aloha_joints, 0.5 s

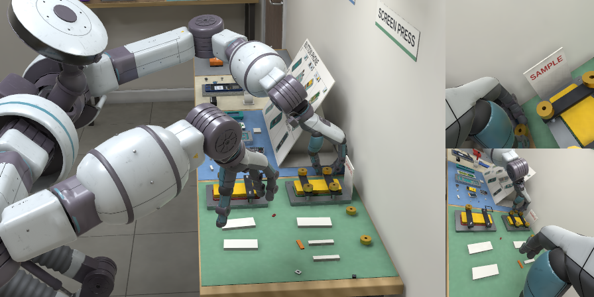R joints -8 99 61 118 112 -65 -13, 610 -349 165, -1 0 -100, 66 75 0, 119, tips 21 -14 152, 33 130 154, 9 130 154. L joints 137 35 -103 100 62 -70 75, 852 73 20, 0 1 -100, -100 -5 0, 17, tips 22 -38 153, 33 -76 154, 9 -74 155. Torso joints 274. Camera 593 -1417 838, -2 89 -45, 100 1 -2
[2.400, 0.616, -1.801, 1.741, 1.081, -1.213, 1.309, 0.14, 0.022, -0.038, 0.153, 0.033, -0.076, 0.154, 0.009, -0.074, 0.155, -0.132, 1.723, 1.060, 2.063, 1.955, -1.142, -0.232, 1.00, 0.021, -0.014, 0.152, 0.033, 0.130, 0.154, 0.009, 0.130, 0.154, 0.274]

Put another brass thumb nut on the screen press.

[2.454, 0.615, -1.770, 1.736, 1.146, -1.262, 1.279, 0.01, 0.022, -0.048, 0.151, 0.033, -0.071, 0.153, 0.009, -0.069, 0.153, -0.134, 1.722, 1.058, 2.064, 1.953, -1.139, -0.233, 1.00, 0.021, -0.014, 0.152, 0.034, 0.130, 0.153, 0.009, 0.130, 0.154, 0.276]
